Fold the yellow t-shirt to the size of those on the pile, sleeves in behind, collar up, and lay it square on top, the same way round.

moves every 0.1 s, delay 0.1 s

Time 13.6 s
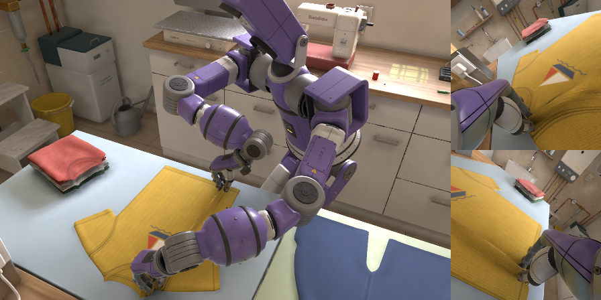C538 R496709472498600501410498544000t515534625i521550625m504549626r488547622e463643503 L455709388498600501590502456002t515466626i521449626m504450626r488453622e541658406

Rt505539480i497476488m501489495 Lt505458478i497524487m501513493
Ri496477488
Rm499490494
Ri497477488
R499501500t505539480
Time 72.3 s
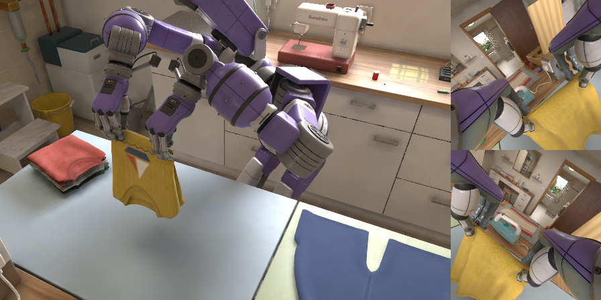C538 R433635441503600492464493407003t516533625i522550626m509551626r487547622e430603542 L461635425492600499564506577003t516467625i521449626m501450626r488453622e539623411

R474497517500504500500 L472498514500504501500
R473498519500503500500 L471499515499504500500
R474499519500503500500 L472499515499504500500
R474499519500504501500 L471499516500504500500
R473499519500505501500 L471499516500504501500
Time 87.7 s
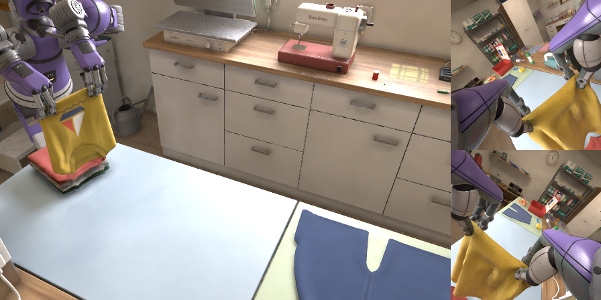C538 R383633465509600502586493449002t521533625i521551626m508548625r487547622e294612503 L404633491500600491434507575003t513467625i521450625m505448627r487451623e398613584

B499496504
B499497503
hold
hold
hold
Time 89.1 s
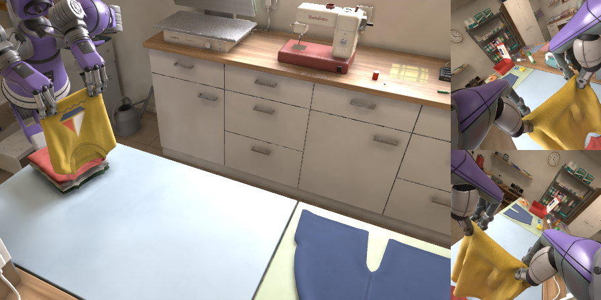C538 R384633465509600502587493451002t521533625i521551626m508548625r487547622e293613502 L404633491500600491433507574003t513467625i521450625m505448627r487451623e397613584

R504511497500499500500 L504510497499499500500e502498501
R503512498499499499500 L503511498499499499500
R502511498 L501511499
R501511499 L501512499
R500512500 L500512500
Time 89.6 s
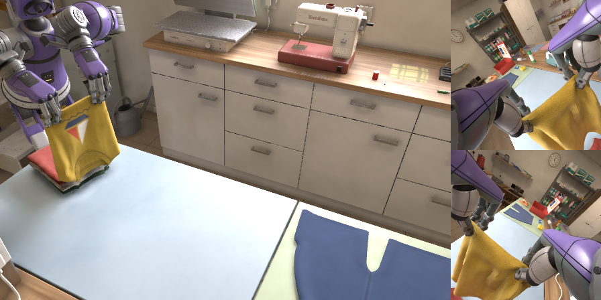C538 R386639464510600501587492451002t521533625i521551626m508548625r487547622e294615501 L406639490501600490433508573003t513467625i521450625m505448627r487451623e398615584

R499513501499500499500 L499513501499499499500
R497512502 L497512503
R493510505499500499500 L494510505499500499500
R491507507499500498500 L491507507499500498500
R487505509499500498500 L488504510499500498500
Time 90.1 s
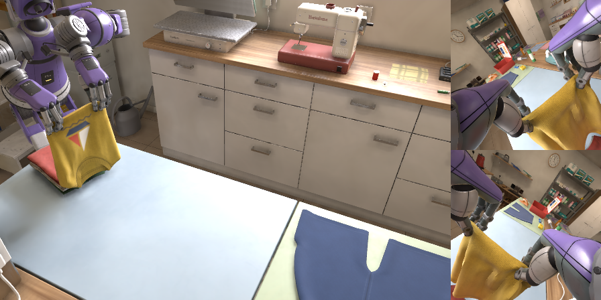C538 R385645465511599500587490451002t521533625i521551626m508548625r487547622e290618500 L405645490502599489432510573003t513467625i521450625m505448627r487451623e402618586

R485502511499499498500 L485502511499500498500
R484501513499499498500 L484501513499500498500
R483501514499500498500 L482502514498500498500e507495509
R482502514498500498500 L483502514
R482504514498500498500 L483504513499500498500
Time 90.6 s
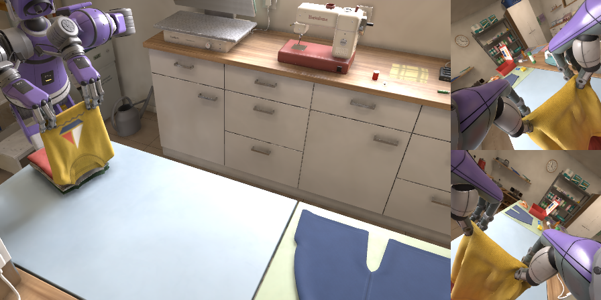C538 R377646470515599497587486452002t521533625i521551626m508548625r487547622e278621499 L397646496507599486433515572003t513467625i521450625m505448627r487451623e406617590

R483507513499500498500 L483507512499500498500
R484511512499500498500 L483511513499500498500
R485512511499500498500 L485512512498500498500
R486513511499500498500e479506504 L486513511498500498500
R487512510499499498500 L488512510499500498500
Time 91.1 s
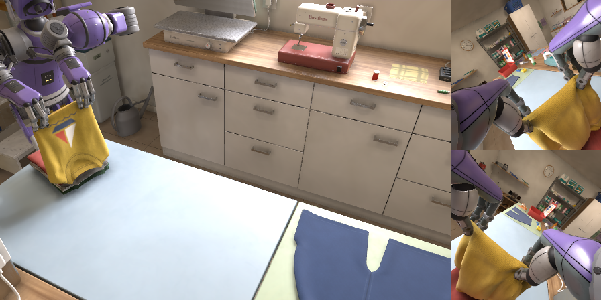C538 R368651477519598494586480452002t521533625i521551626m508549625r487547622e265625501 L389651503510598483433520572003t513467625i521450625m505448627r487451623e409618593

R488512509498499498500 L488512509
R489512508 L489511508499500499500
R491511507499500499500 L490511507499500499500
R492510507 L492511506499500498500
R493510506499500499500 L493510506e500500500
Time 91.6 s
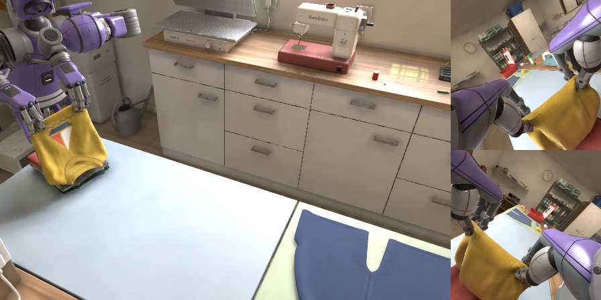C538 R363657482522597491585476453002t521534625i522552626m508549625r487547622e257628503 L383657508513597480434523571003t513467625i521450625m505448627r487451623e409620593

R494509504 L494508505
R495508503500500499500 L495507504499500499500
R497505503500500499500 L497505502
R499502501
hold
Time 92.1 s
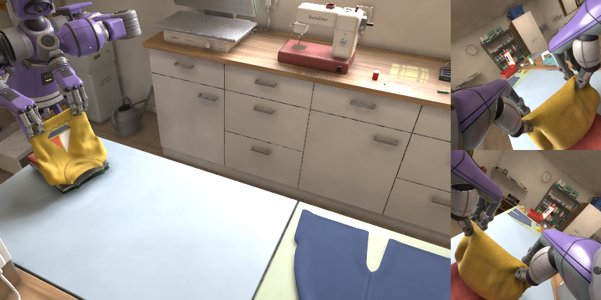C538 R360661484524597490585474454002t521534625i522552626m508549625r487547622e253631504 L380661510515597479435526571003t513467625i521450625m505448627r487451623e409621592

hold
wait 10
R498503501 L498504501
R495507503 L496507503
R493510505499500499500 L493510505500500499500
R493511505 L492511506499500499500
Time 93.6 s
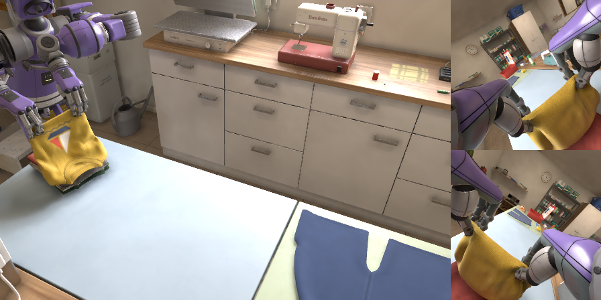C538 R359662485524597490585474454002t521534625i522552626m508549625r487547622e252631504 L379662510515597479435526571003t513467625i521450625m505448627r487451623e409622592

R492512506 L492512506499500499500
R492513507500500499500 L492513507
R491515507 L491515507500500499500
R490515507499500499500 L490515507499500499500
R490515508499500499500 L490515508499500499500e497505495
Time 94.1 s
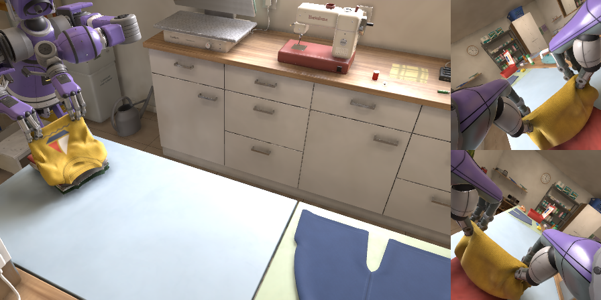C538 R355669488526596489584472454002t521534625i522552626m508549625r487547622e247635507 L375669514517596478435528571003t513467625i521450625m505448627r487451623e409625591

R489516508499500499500 L489516509499500499500e497503495
R489517509499500499500 L489516508
R489516508499500499500 L490516508500500499500
R490516508499500499500 L490516508500500499500
R490516508 L489516508499500499500
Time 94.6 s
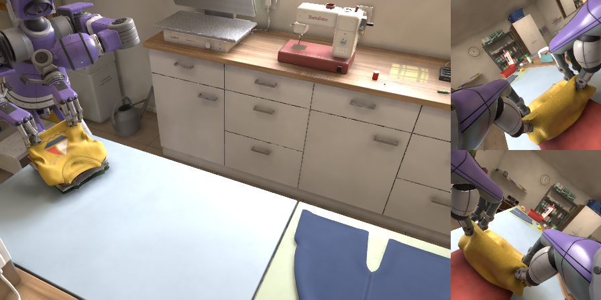C538 R349677492527595487584470454002t521534625i522552626m508549625r487547622e240639511 L370677518519595477436530571003t513467625i521450625m505448627r487451623e407628588

R489516508499500499500 L489516509499500499500
R489514508499500498500 L490515508499499498500
R490513508 L489513508
R490512508499500499500 L490512507499500499500
R491511507499499499500 L491511507499500499500e493504494
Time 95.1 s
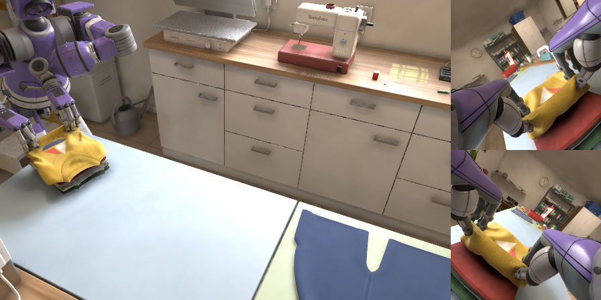C538 R344685496529594485583467455002t521534625i522552626m508549625r487547622e234641515 L364685522521595475436533570003t513467625i521450625m505448627r487451623e405633585

R492510506499500498500 L492510507499500499500
R493509506 L492508506499500499500
R493507505 L493508505
R496504503 L496504503500500499500
hold
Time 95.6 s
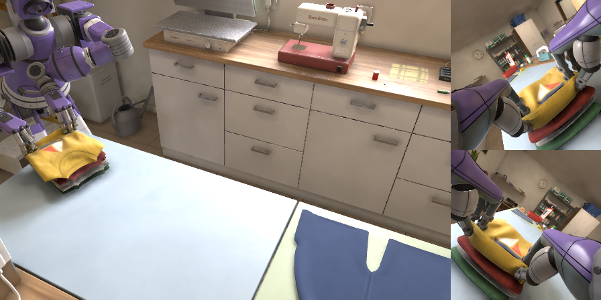C538 R340690500531594484582465455002t521534625i522552626m508549625r487547622e230641519 L360690525522594473437535569003t513467625i521450626m505448627r487451623e402636582

hold
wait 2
Rt499540480i497475488 Lt507459480i497524488
R499500500t497527489i498489496m496499498r499509501 L499500500500500501500t505472489i498512494m499505495r499494500
R499500501501500501500t495500498i500509500m496516501r498525502 L499500501501500501500t503500499i500488501m498482501r499478501
R498500501t494480500i501526500m498529501r499531501 L499500501501500501500t503519499i500471500m499475498r499470499
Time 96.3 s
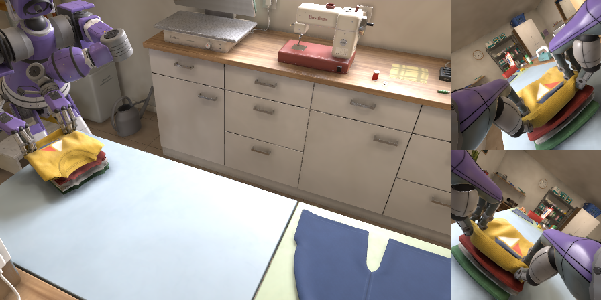C538 R339690500531594484582465455003t520535625i520553626m506551625r487552623e230641519 L359690526522594473437535569004t512466625i520449626m504446627r487447623e401636582

R499500501501499501500t495474499i500526499m499530499r500526499 L499500501501500501500t503525500i501470499m500472499r501476499
R499500501501499502500t497476500i500521498m500520499r502513498 L499500501501500502500t501523500i501477498m501484498r502488498
R499500501501500502500t499491499m499507499r502505498 L499499501501500502500t500509500i500492499r501495499
R500499501502500502500i500503499m500501500 L500499500502500502500t500501500
R500498500502500502500 L500499500502500503500
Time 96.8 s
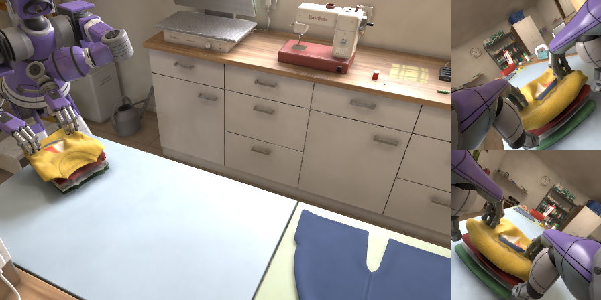C538 R339690501529595487583469455057t515510624i521582625m504582625r488582622e230641519 L359690527520595475436532570057t515490624i521417625m504418625r487419622e402636582

R499497500502500503500t500501500 L499498500502500503500
R499496500502500504500 L499495500503500504500
R500493500503500504500 L500493500503500504500
R501489499504500505500 L501489500504500505500
R501486499504500506500 L501486500504500505500
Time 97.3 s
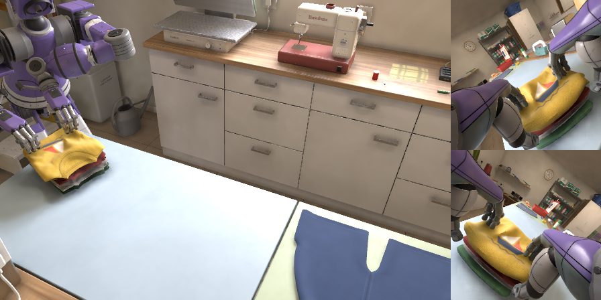C538 R338688501523597491585476453056t515511624i521582625m504582625r488582621e231641518 L358688527514597480434524571056t515488625i521418625m504418625r487418622e403636584

R501481498505500507500 L502481499505500507500e507490507
R501478496506500507500 L504478499506500507500e509488509
R503473495506500507500 L506473499506500507500e509486510
R504471495505500507500 L506471499505500507500e507487509
R504470494505500507500 L507470498505500507500e507488509
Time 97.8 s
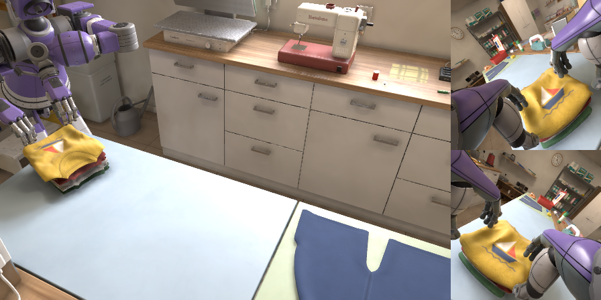C538 R339677499511599501587491452056t515512624i521582625m504582625r488582621e236639513 L360677527502599490432509573056t515488625i521418625m504418625r487418622e407631587

R505470493505500507500e519486489 L508470497505500506500e504480510
R505473493504500506500e518485490 L508473496504500505500e502476509
R505475493503500504500 L507475497503500504500e502481508
R504481494502500503500 L506481498502500503500e502489506
R503484495501500502500 L506484498502500502500
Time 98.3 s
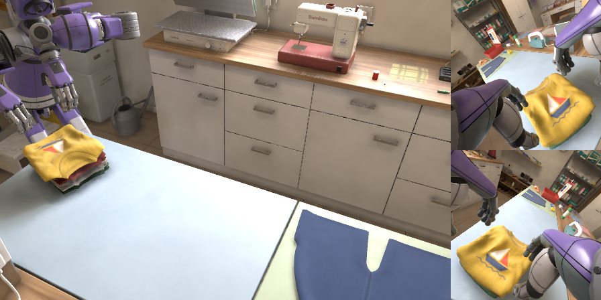C538 R340662496501600508587503452056t515512624i521582625m504582625r488582621e245632508 L363662526492600497432497573056t515488625i521418625m504418625r487418622e409621592

R502490496 L505490499
R501494496 L504494500
hold
L501499500
hold
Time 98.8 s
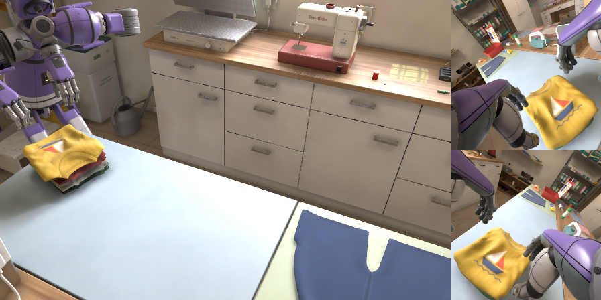C538 R341658495500600509587505452056t515512624i521582625m504582625r488582621e248630506 L365658525491600499432495573056t515488625i521418625m504418625r487418622e410619593

hold
R503501497t500503500i500497500m500497500r500497500 L503501497t500497500i500503500m500503500r500503500
R507502494499501500500t500505500i500495500m500495500r500495500 L507502494500499499500t500495500i500505500m500505500r500505500
R510503491498502500500t500505500m500495500 L511503492500498498500i500505500r500505500
R511504490497502500500t500504500i500496500m500495500r500495500 L512504491501498497500t500495500i500505500m500505500r500505500
R512504489497502500500t501500500i500500501m499500500 L513505490501499497500t500497500i500501500m500501500
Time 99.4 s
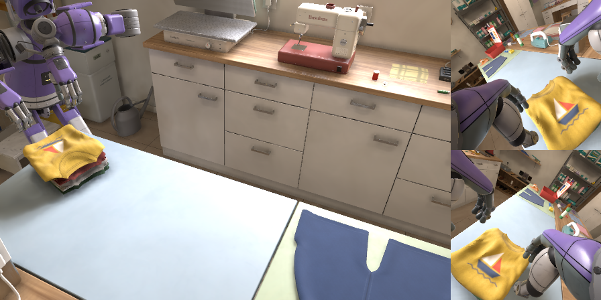C538 R344659492500600507587504450047t515516624i521578625m504577625r488577621e250629505 L369659523493600499431496572047t516484625i521423625m505422625r487423622e410620593

R513505488497502500500t501508499i500495500m500498499 L514505490500499497500t500486498i500507499m500504499
R514507488497501500500t500501500i500498500m500499500 L515506489500498497500t500499500i500501500m499501500
R515508487497501499500t500505500i500496500m500498500 L516508488500498497500t500489498i500507499m500505499
R515508486497501499500t501513498i500492499m500495500 L516509488500499497500t499505501i500498501m500500501
R515509486498501500500t500502500i500498500m500499500 L517509488e499502498
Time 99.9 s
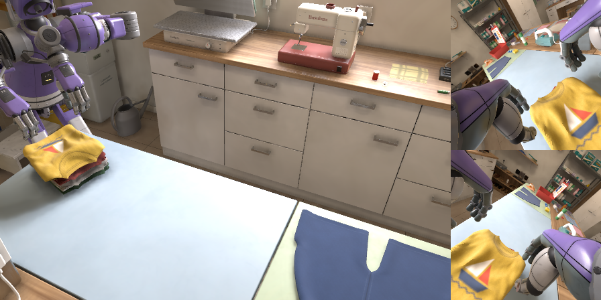C538 R352662485500600502585501448038t515521624i521573625m504575625r488575621e256629503 L376663517498600500429499570031t516474624i521429624m504427625r487425622e409621592

R516510486498501500500t499496501i500502500m500501500 L517510488500499499500
R516511487 L517510488t500503500
R515512486i500503500e514499496 L516512488
R515513486t500498500e513498497 L517513488
R515514487 L516514489
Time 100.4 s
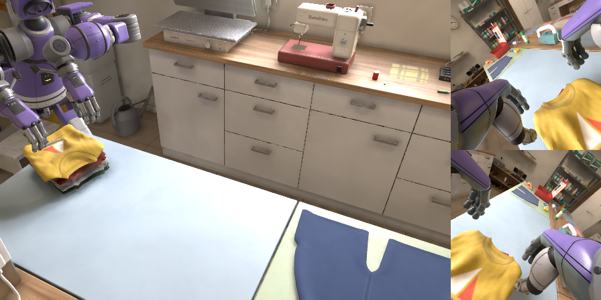C538 R360668477500600500585500447039t515520625i521574625m504575625r488575621e264629500 L385668510500600500428500569040t515480624i521426626m504426626r487425622e409624591

R514515488 L516516490
R513514488 L515513490
R512516489 L514515491
R511515490 L513515491
R511513491 L511514492
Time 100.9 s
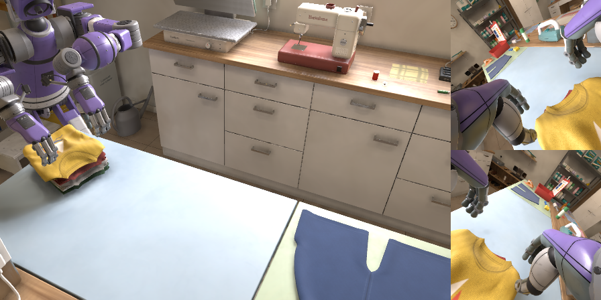C538 R367676471500600500585500447041t515519624i521574625m504575625r488575621e271631498 L393676505500600500428500570040t515481624i521426626m504426626r487425622e410630591

R509512492 L510513494
R507510494 L508510495e499503498
R504506496 L505506497
hold
R500501500
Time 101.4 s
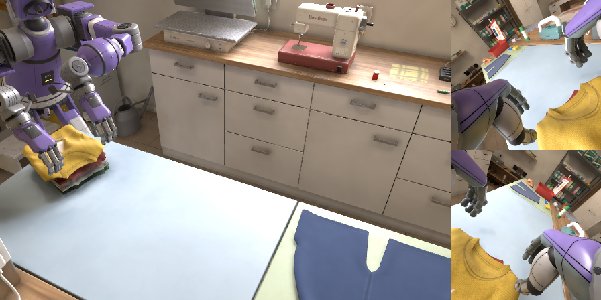C538 R370681468500600500585500447041t515519624i521574625m504575625r488575621e276632497 L397681502500600500428500570040t515481624i521426626m504426626r487425622e410632590

hold
L500500500
R501502500501500501500 L499502499501500501500
R501504501502500503500 L498504497502500503500
R501506501503500504500 L498505496503500504500
R501507500504500504500 L499506497504500504500
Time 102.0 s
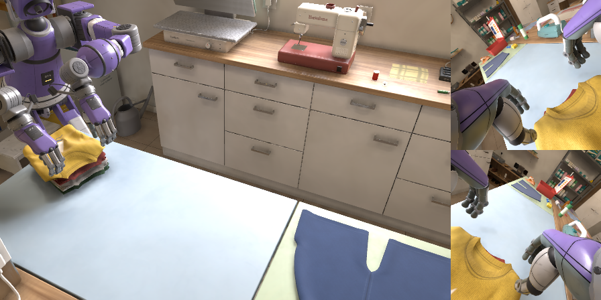C538 R371682468497600502585503447041t515519624i521574625m504575625r488575621e278632497 L397682502497600502428497570040t515481624i521426626m504426626r487425622e409633589

R501509501504500505500 L498508498504500505500
R501509501503500505500 L497509497504500505500
R500510501503500505500 L498509498503500505500
R499510501503500504500 L499509499503500504500
R499510501503500504500 L499509500503500504500
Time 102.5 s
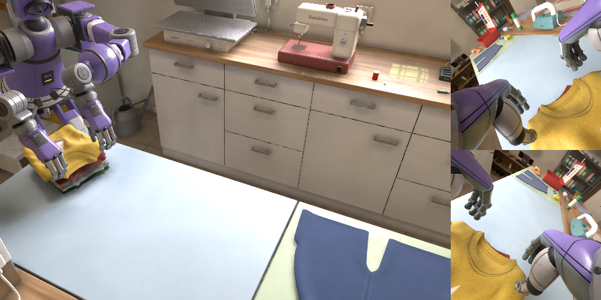C538 R370687469489599508584514447041t515519624i521574625m504575625r488575621e282633497 L395686501488599509429486569040t515481624i521426626m504426626r487425622e407636586

R499510500503500504500 L499509501503500503500
R499509500502500503500 L499508501502500502500
R499507501502500502500 L499507501501500502500
L500504500
R500501500
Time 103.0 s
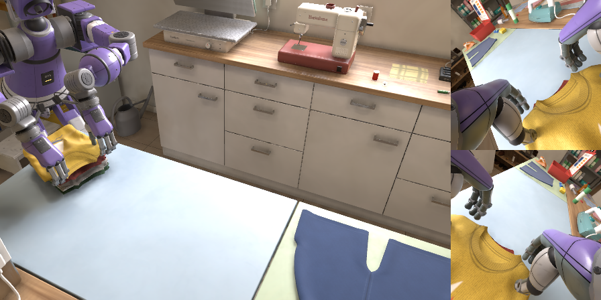C538 R370691469484598513583521448040t515519624i521574625m504575625r488575621e285634497 L395690501484598513430480568040t515481624i521426626m504426626r487425622e406639585

L500500500
hold
Rt500503500i500498500m500498500r500498500 Lt500497500i500503500m500504500r500503500
R500501500499500499500t500505500i500496500m500496500r500495500 Lt500495500i500506500m500506500r500505500
R499502500t500505500i500496500m500496500 Lt500495500r500505500
